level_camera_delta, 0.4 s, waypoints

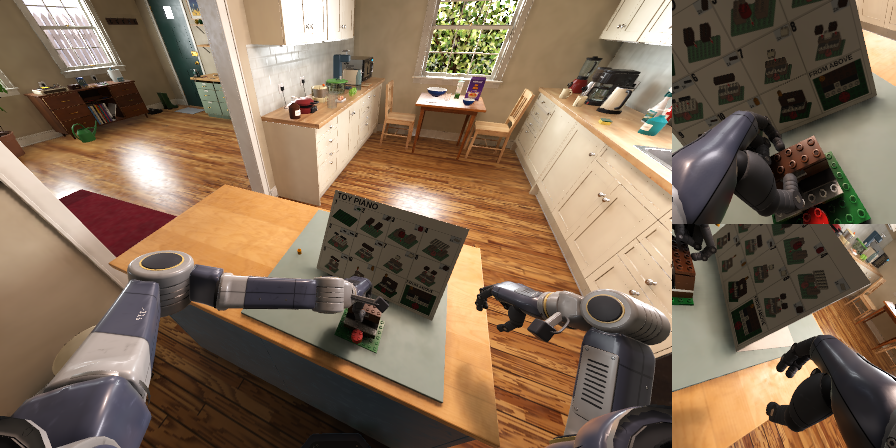R 388 541 268, -1 100 0, -31 0 95, 40, tips 15 19 124, 24 74 125, 6 75 125, -10 40 66, -22 39 60. L 84 612 332, 21 97 -9, -38 0 -92, 20, tips 18 -21 108, 19 -67 109, 6 -44 64, -10 -42 57, -22 -42 52. Base. Camera 1555, 0 66 75, 100 0 0

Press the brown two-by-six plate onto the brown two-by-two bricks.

R500500500500500500499t500500500i500501500m500500500r500500500l500500500 L500500500500500500504t499501498i498492499m500501508r500504505l501503506 B500500500
